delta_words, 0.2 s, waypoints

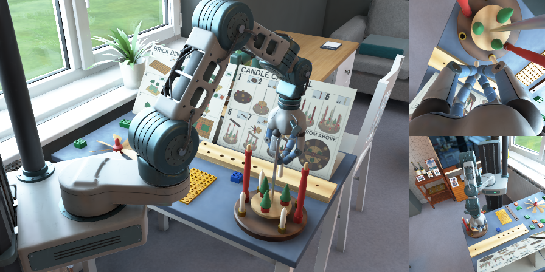R 224 616 958, -1 100 -3, -74 1 67, 7, tips 0 -12 156, 13 0 157, 0 14 157, -13 0 156. Base. Camera 757, 0 50 87, 100 0 0

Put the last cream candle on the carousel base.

R right 28 down 8 near 41 ccw 2 close 7t500525483i463500471m500461469r537500470 B500500500
